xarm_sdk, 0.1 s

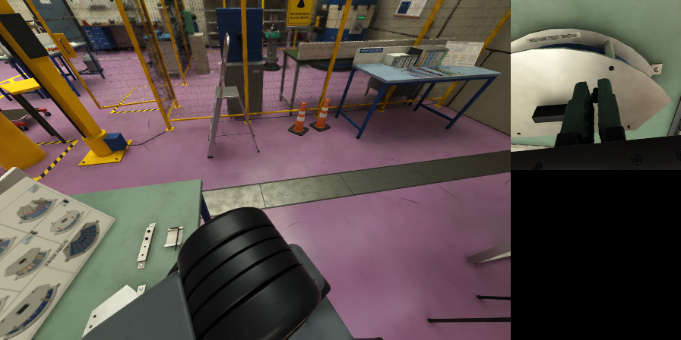R 31 419 150, 1 0 -100, -97 22 -1, 9. Base. Camera 13 130 674, 63 -32 -71, -45 -89 0
arm.set_servo_cartesian([31.4, 418.8, 149.7, -179.5, 0.4, -102.9])
arm.set_gripper_position(78)
base.move(0.0, 0.0, 0.0)

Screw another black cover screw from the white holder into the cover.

arm.set_servo_cartesian([12.2, 420.7, 137.6, -180.0, 0.6, -94.4])
arm.set_gripper_position(4)
